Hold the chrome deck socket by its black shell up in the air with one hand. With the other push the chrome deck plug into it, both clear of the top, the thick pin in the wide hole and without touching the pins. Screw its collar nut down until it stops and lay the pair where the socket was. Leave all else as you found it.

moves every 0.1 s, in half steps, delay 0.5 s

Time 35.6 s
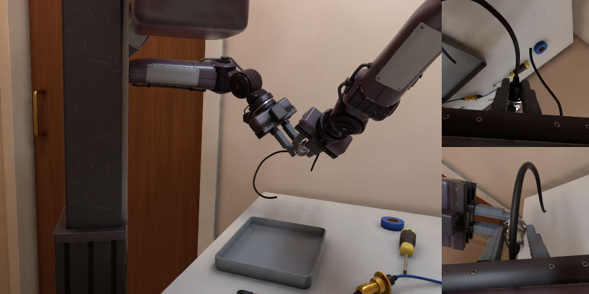C510 R553544490479547586591542499035e573468368 L552548494563573474575452546018e434502495

R497498499522450406500
R497500499519452413500
R497500499513470446500
hold
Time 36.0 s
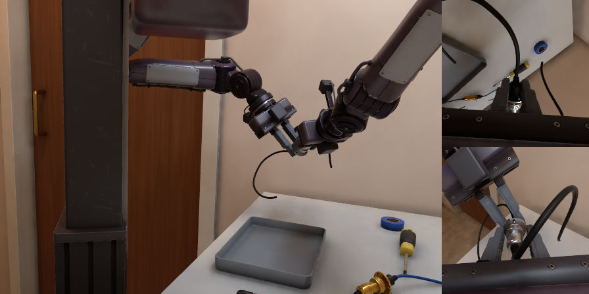C510 R553544490479547586588472538035e576463373 L552548494563573474575452546018e434502495

hold
R499498498500500500487
hold
hold
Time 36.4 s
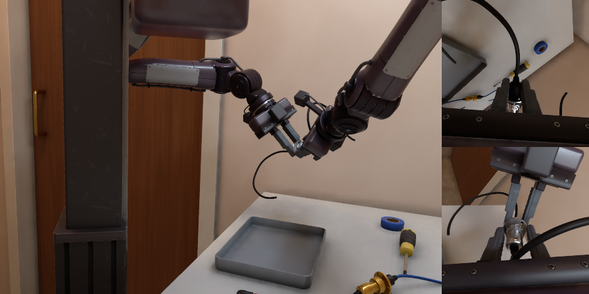C510 R552544490478547586542425552035e578457379 L552548494563573474575452545018e434502495

hold
hold
hold
R499498498499506505494
